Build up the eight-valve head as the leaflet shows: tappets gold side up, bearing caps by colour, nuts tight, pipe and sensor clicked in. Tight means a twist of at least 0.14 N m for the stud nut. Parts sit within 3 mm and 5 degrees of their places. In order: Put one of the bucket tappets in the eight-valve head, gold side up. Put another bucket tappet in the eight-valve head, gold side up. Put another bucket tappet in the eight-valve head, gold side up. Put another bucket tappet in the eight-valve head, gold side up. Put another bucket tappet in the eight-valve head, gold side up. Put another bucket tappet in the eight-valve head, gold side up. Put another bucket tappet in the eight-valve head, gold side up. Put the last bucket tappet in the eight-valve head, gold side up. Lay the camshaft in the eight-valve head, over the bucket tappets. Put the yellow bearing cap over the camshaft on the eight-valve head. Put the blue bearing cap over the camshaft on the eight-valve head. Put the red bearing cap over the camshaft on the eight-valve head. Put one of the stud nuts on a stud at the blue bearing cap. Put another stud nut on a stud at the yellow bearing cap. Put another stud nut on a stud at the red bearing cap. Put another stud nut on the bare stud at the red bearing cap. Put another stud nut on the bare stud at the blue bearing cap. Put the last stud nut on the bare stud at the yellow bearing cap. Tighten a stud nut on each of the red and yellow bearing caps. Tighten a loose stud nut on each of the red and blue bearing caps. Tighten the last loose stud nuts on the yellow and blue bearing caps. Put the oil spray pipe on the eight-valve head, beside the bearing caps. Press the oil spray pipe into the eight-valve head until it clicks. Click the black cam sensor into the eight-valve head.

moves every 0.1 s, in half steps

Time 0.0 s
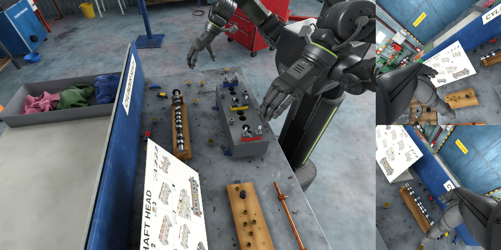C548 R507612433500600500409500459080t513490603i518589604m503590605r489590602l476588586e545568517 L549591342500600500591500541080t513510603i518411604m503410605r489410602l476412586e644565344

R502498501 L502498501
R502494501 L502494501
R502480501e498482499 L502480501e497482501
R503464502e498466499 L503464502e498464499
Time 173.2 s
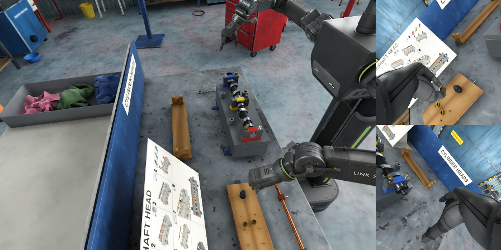C548 R543634503500600500406500465057t513491604i513585605m505536562r492534555l482533550e623604556 L542662329495600500599505486002t513472604i513452605m506463553r492466548l482466543e638609301

L541426648503574499500t502487495m500499499r499499499l500499499
L543428649503574499500
L541428648503574499500e466472508
L542428646503574499500e452466514
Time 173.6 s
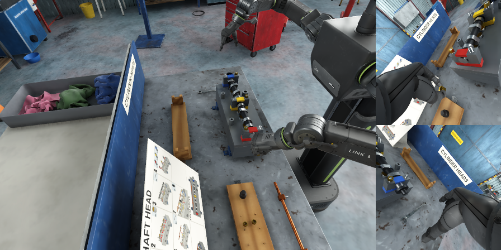C548 R543634503500600500406500465057t513491604i513585605m505536562r492534555l482533550e623604556 L549650352495600502586505448003t513472604i513452605m506462553r491465547l482465543e635606301

L541430643501572498500e446458517
L537438628501564498500
L532452610501554498500
L523478578503538499500
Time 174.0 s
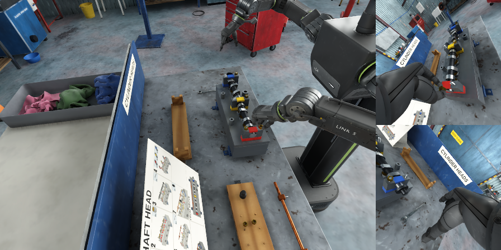C548 R543634503500600500406500465057t513491604i513585605m505536562r492534555l482533550e623604556 L553642370497600503566505425003t513472604i513452605m506462553r491465547l482465543e627600304

L515502549503524499500
L511516524
L506518509502506501500
hold
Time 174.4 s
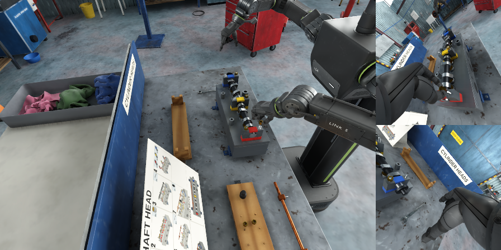C548 R543634503500600500406500465057t513491604i513585605m505536562r492534555l482533550e623604556 L555643377497600505557505418003t513472604i513452605m506462553r491465547l482465543e624600305

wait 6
L503500499
hold
hold
L501502498
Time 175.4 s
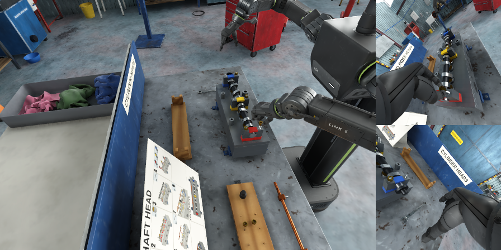C548 R543634503500600500406500465057t513491604i513585605m505536562r492534555l482533550e623604556 L555644377497600505557506418003t513472604i513452605m506462553r491465547l482465543e624600305

L501506498
L501510498
L503512499
L503512499
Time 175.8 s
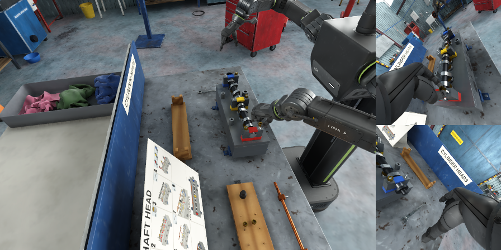C548 R543634503500600500406500465057t513491604i513585605m505536562r492534555l482533550e623604556 L555645376497600505557506418003t513472604i513452605m506462553r491465547l482465543e624601305

L503514499
L503514499
L503514499
L503510499
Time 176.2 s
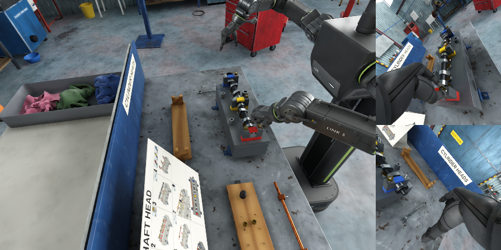C548 R543634503500600500406500465057t513491604i513585605m505536562r492534555l482533550e623604556 L555648376497600505557506418003t513472604i513452605m506462553r491465547l482465543e624602305

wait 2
Lt502490497i502510497r500499500
Lt501497499i501503499
L501500498t500501500i500499500r500501500
L501496498t500501500r500501500
L499482497t500502500i499499500
L499472490t500502500i499498500
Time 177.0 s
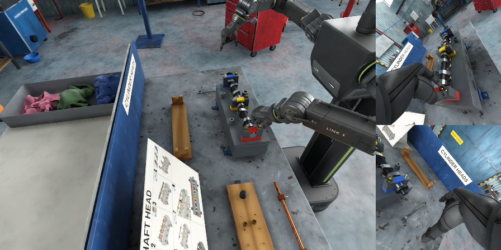C548 R543634503500600500406500465057t513491604i513585605m505536562r492534555l482533550e623604556 L555648376497600505557506418005t513474604i513450606m506462553r492465547l482465542e624602305

L493482471t500505500i499494499m500500501r500500501l500501501
L486504445t500504500m500501505r500501503l501502502
L474530413t500502501i500496500m500501504l500501503
L466550386500498500500m500501506r500501506l500501503e523520491
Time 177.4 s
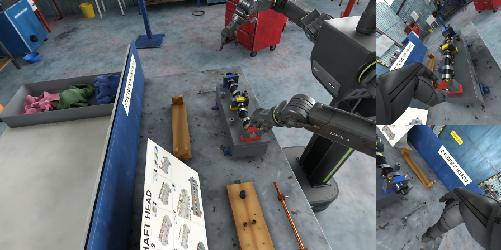C548 R543634503500600500406500465057t513491604i513585605m505536562r492534555l482533550e623604556 L553647369497600505557506418012t513478604i513444605m506463556r492466549l482466544e626603304

L461562368m500500503l500501505
L459568360m499499503
L459570357498498499500m499500502r500500502
L457570356
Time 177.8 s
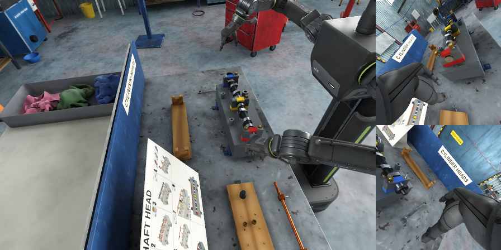C548 R543634503500600500406500465057t513491604i513585605m505536562r492534555l482533550e623605556 L546657347498600506558506419012t513478605i513443605m505463560r492467554l482467549e629607303

L457570356497496501500l500500501
L457572356m500500501
L459572357m500500501e447524518
L459570360e431528528
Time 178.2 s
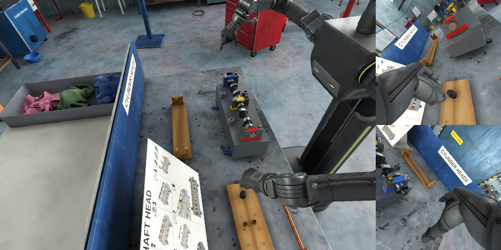C548 R543634503500600500406500465057t513491604i513585605m505536562r492534555l482533550e623605556 L539669324498600505559506419012t513478605i513443605m505463561r492467555l482467550e623611304

L464566375499498502500m500500501
L468564397
L480562433
L488558463497498501500
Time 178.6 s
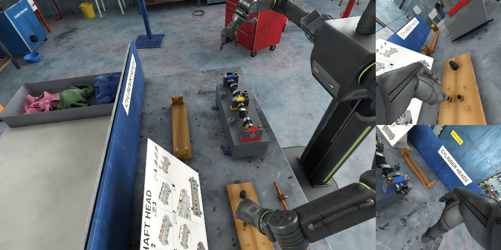C548 R543634503500600500406500465057t513491604i513585605m505536562r492534555l482533550e623605556 L533680306497600506559506420012t513478605i513443605m505463562r492467555l482467550e612618310

L497542486
hold
hold
hold
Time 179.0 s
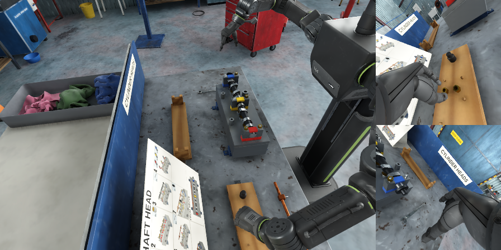C548 R543634503500600500406500465057t513491604i513585605m505536562r492534555l482533550e623605556 L533685304497600505560505420012t513478605i513443605m505463562r492467555l482467550e609621312

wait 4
L501498503
hold
hold
hold
L503510502499502502500
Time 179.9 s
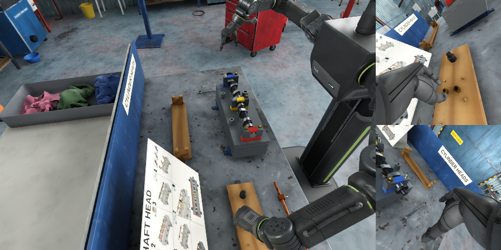C548 R543634503500600500406500465057t513491604i513585605m505536562r492534555l482533550e623605556 L532685304497600505560505420012t513478605i513443605m505463562r492467555l482467550e609621312

L503520502t500496500i500503500
L503520502t500493500i500505500
L502512501i500506500
L503506499t499494500i500506500
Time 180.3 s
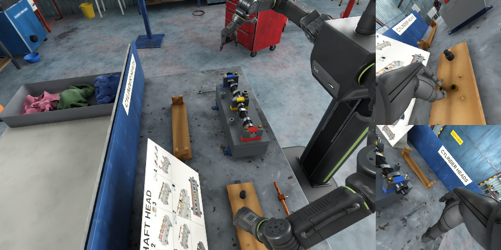C548 R543634503500600500406500465057t513491604i513585605m505536562r492534555l482533550e623605556 L532688304497600504559505420004t513472605i513448606m505463562r492467555l482467550e608622313

Lt500494500i501506500
L503502499t500495498i501505498
Lt501491496i502509496m500500498r500499499l501499498
Lt501486494i502514494m500500497r500500497
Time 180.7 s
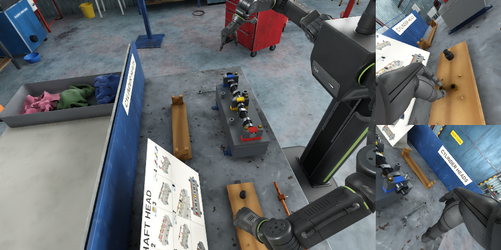C548 R543634503500600500406500465057t513491604i513585605m505536562r492534555l482533550e623605556 L533688304497600504559505420002t513471605i514450605m505463561r492466554l482467549e608623313

L502500501i502513495
L502496501t501486495m500500497r500500498l500500498
L501490503r500500498
L502470504m500500497r500500498l500500498
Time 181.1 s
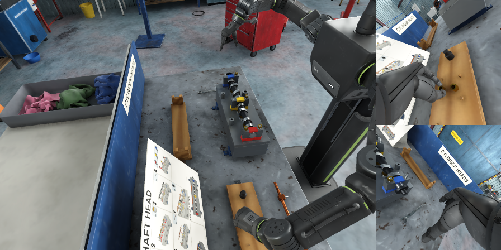C548 R543634503500600500406500465057t513491604i513585605m505536562r492534555l482533550e623605556 L532688304497600504559505420001t513470604i514450605m505463558r492466551l482467547e608623313

L502446511
L504424537m500500498r500500498l500499498
L505408568m500500498r500500498
L505396597
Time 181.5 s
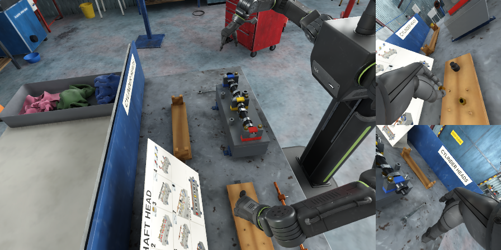C548 R543634503500600500406500465057t513491604i513585605m505536562r492534555l482533550e623605556 L532676311497600504559505420001t513470604i514450605m505463555r492467549l482466545e613617309

L505390614502502501500t502487496m500500498r500499498l500499498
L504386623
L505386629
L505390633e502456501
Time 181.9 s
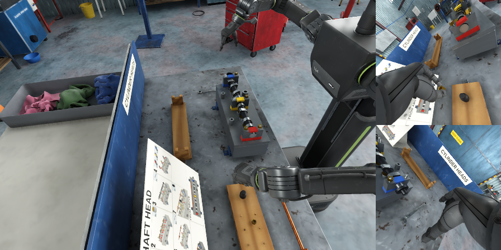C548 R543634503500600500406500465057t513491604i513585605m505536562r492534555l482533550e623605556 L533658330496600504559505419001t513471604i514450605m505463554r492466547l482465543e619609306

L507398637t502486495m500499499r500499500e490452508
L507408644e482456512
L505422650e471460519
L506438656501502498500e458460527
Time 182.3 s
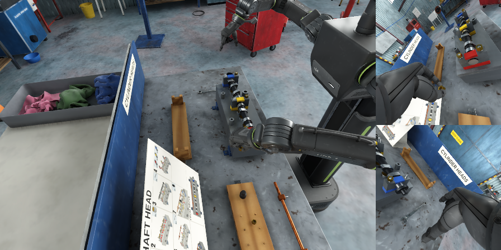C548 R543634503500600500406500465057t513491604i513585605m505536562r492534555l482533550e623604556 L533644354497600504559505419002t513470604i514450605m505462553r492465547l482465543e617602308

L506452660r499499499
L507468666
L506480668
L508490669e427462562
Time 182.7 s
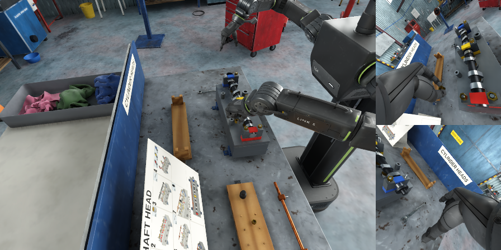C548 R543634503500600500406500465057t513491604i513585605m505536562r492534555l482533550e623605556 L533639380498600504558504419002t513470604i514450605m505462553r491464547l482465543e608596314

L508496669e425458573
L508498669502502501500e424454584
L508500669
L508500669
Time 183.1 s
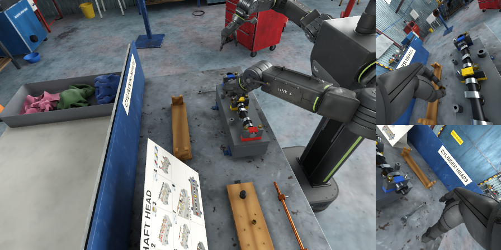C548 R543634503500600500406500465057t513491604i513585605m505536562r492534555l482533550e623604556 L534639404498600504558504418002t513470604i514450605m505462553r491464547l482465543e596589327

L506500670e428466618
L506498670e434468627
L506498670e442472637
L506498668e450480643
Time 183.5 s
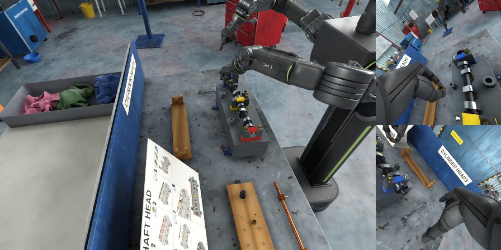C548 R543634503500600500406500465057t513491604i513585605m505536562r492534555l482533550e623604556 L535639435498600504557504418002t513470604i514450605m505462553r491464547l482465543e585583346

L505500665e459492644
L506500653e469500636
L505502633e477508621
L503512596e485512591
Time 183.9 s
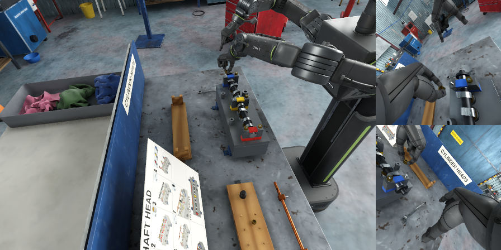C548 R543634503500600500406500465057t513491604i513585605m505536562r492534555l482533550e623605556 L535639459498600504557504418002t513470604i514450605m505462553r491464547l482465543e579582368

L503524557e490516558
L501528527e493518529
L502524508e496512514
L502514501502502501500e496510507
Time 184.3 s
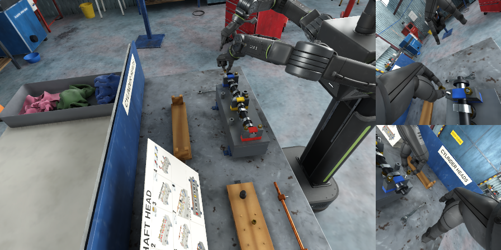C548 R543634503500600500406500465057t513491604i513585605m505536562r492534555l482533550e623604556 L535643464497600504557505418002t513470604i514450605m505462553r491464547l482465543e578584375

L503506499e498504503
hold
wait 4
L502498497
L502498494
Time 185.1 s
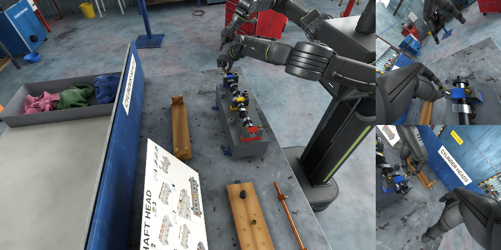C548 R543634503500600500406500465057t513491604i513585605m505536562r492534555l482533550e623604556 L535644465497600505557505418002t513470604i514450605m505462553r491464547l482465543e577584376

hold
L503498495
hold
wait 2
L504502498
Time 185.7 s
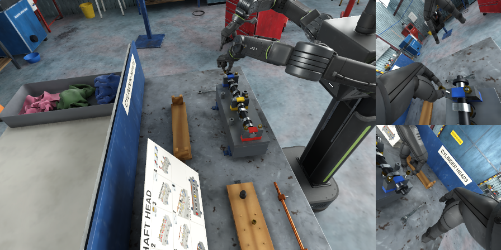C548 R543634503500600500406500465057t513491604i513585605m505536562r492534555l482533550e623604556 L535644464497600505557505418002t513470604i514450605m505462553r491464547l482465543e578584375

L505508496
L505512496
L505514496
L502514497
